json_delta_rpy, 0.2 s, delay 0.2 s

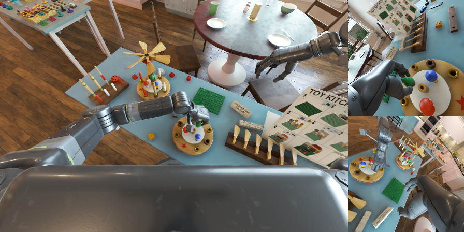R 432 -380 331, 0 0 -100, 42 91 0, 51, tips 15 14 124, 24 79 125, 6 80 125, -10 40 66, -21 39 60. L 332 -133 99, 1 0 -100, -14 99 0, 24, tips 15 -27 124, 25 -66 126, 6 -66 125, -10 -42 59, -21 -40 54. Base. Head 0 62. Camera 57 -3 705, 47 0 -89, 0 -100 0

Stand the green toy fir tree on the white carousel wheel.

{"left": {"position": {"x": 0.2, "y": 0.0, "z": -2.9}, "grip": 0.10}}
